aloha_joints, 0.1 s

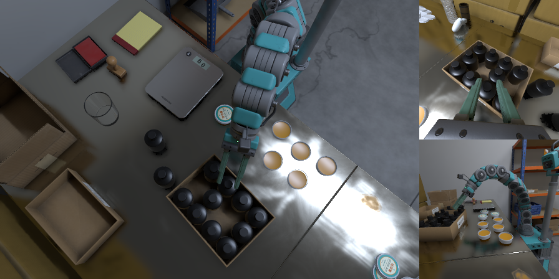R joints 21 4 -21 9 -127 -24 -8, 668 298 914, 64 31 -70, 43 -90 0, 34. Torso joints 212. Camera 793 341 1653, -23 -20 -95, -67 74 1
[0.362, 0.076, -0.364, 0.154, -2.211, -0.421, -0.142, 0.42, 0.212]

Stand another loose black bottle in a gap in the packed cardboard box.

[0.408, 0.081, -0.344, 0.137, -2.237, -0.439, -0.122, 0.62, 0.212]
